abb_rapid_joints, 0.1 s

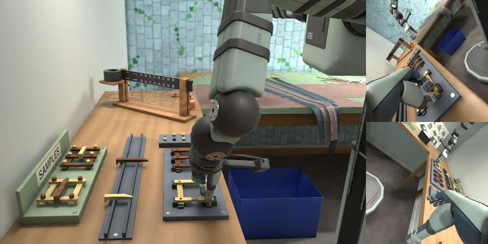R joints 105 77 46 131 31 2 -115, 328 -207 68, -1 0 -100, 36 93 -1, 81, tips 13 -10 103, 18 89 104, 3 90 105, -11 90 102. L joints 105 16 -33 93 -70 -17 -92, 405 281 37, 2 -6 -100, -9 99 -6, 15, tips 12 -26 104, 20 -55 105, 5 -52 105, -8 -34 52. Torso joints 817. Base. Camera 440 859 399, 3 -94 -34, -100 -3 1
T_ROB_R: MoveAbsJ [104.6,76.8,46.2,131.3,30.8,1.7,-115.0], vmax, fine, tool0;
T_ROB_R: g_MoveTo 80.6;
T_ROB_R: Set_thumb [12.5,-10.4,103.3];
T_ROB_R: Set_index [17.7,89.0,104.3];
T_ROB_R: Set_middle [3.3,89.6,105.3];
T_ROB_R: Set_ring [-10.5,89.9,102.2];
T_ROB_L: MoveAbsJ [104.7,16.1,-33.0,92.8,-70.0,-16.7,-92.5], vmax, fine, tool0;
T_ROB_L: g_MoveTo 15.0;
T_ROB_L: Set_thumb [11.6,-25.9,104.0];
T_ROB_L: Set_index [19.5,-54.9,105.4];
T_ROB_L: Set_middle [4.8,-51.9,104.6];
T_ROB_L: Set_ring [-8.4,-33.8,52.2];
Set_torso [816.5];
Set_base [0.0,0.0,0.0];

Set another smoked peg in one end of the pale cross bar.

T_ROB_L: MoveAbsJ [106.2,15.6,-33.7,94.0,-70.4,-17.1,-92.5], vmax, fine, tool0;
T_ROB_L: g_MoveTo 14.8;
T_ROB_L: Set_thumb [12.1,-25.9,104.3];
T_ROB_L: Set_index [20.2,-53.7,105.6];
T_ROB_L: Set_middle [4.8,-52.9,105.6];
T_ROB_L: Set_ring [-8.4,-33.8,55.2];
